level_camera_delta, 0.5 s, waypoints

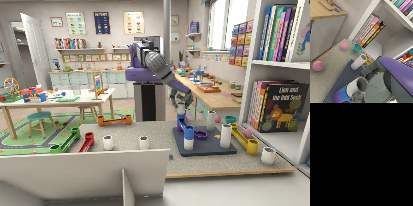R 119 242 709, 1 100 1, 100 -1 0, 29, tips 15 25 121, 24 69 123, 6 69 122, -8 29 65, -16 31 56. Base. Camera 415, -1 30 95, 100 2 0

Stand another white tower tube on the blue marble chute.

R500507500500500500486t501504499i499497499m500498499r500500499l500500500 B500500500
